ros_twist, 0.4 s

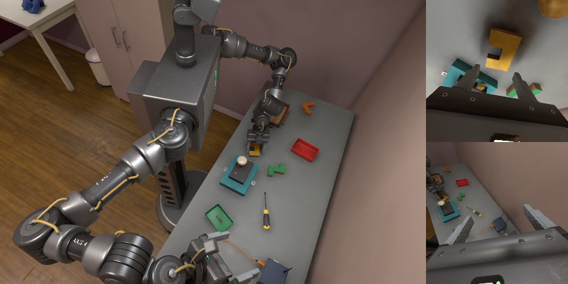R 325 -520 507, 71 48 -52, 68 -65 33, 110. L 362 98 56, 5 -26 -96, 98 18 0, 72. Base. Camera 277 -649 1173, -11 55 -83, 98 22 2

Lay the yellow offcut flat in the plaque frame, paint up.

right_twist: {linear: {x: 0.000, y: 0.000, z: 0.000}, angular: {x: 0.00, y: 0.00, z: 0.00}}
right_gripper: {position: 0.110}
left_twist: {linear: {x: -0.001, y: -0.001, z: -0.006}, angular: {x: 0.01, y: 0.00, z: 0.00}}
left_gripper: {position: 0.072}
cmd_vel: {linear: {x: 0.000, y: 0.000}, angular: {z: 0.000}}
